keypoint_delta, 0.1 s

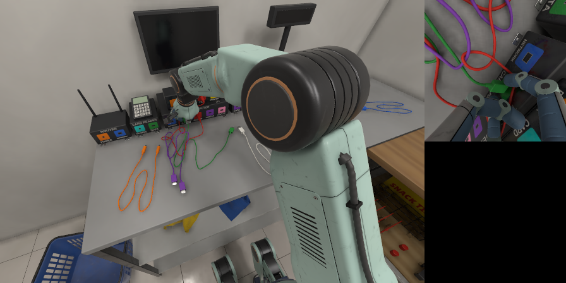R -110 450 542, -14 91 38, -30 -41 86, 35, tips 0 29 102, 19 11 146, -23 12 147. Base. Head -21 47. Camera 491, 0 73 68, 100 0 0

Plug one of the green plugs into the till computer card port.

R501495497502502496498498504t500500500i503501501m500500499 B500500500
